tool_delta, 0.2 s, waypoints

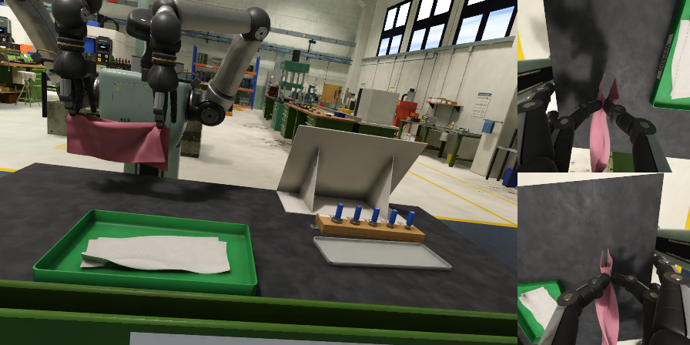R -470 138 850, 0 100 5, -9 -5 100, 0, tips 0 1 143, 23 78 145, 0 18 143, -23 78 145. L -247 137 873, 0 100 5, 10 5 -99, 0, tips 0 8 145, 23 -77 145, 0 -9 147, -23 -77 145. Base. Camera 1231, 4 26 96, 99 -15 0

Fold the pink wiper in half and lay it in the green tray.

R496497501499501500500t500519487i500500499m500474489r500500499 L504504502501500500500t500476486i500500500m500538475r500500500 B526528500
